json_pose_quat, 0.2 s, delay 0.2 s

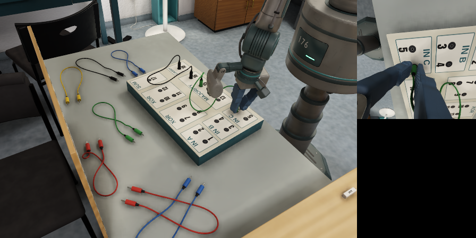R 511 108 824, 2 -12 -99, 99 -13 4, 12. Base. Camera 942 641 1402, -28 -66 -70, -93 37 3
{"arm": {"position": [0.511, 0.108, 0.824], "rotation": [0.054, 0.751, 0.657, -0.033], "gripper": 0.012}, "base": [0.000, 0.000, 0.000]}

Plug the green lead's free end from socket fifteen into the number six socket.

{"arm": {"position": [0.513, 0.110, 0.840], "gripper": 0.021}}
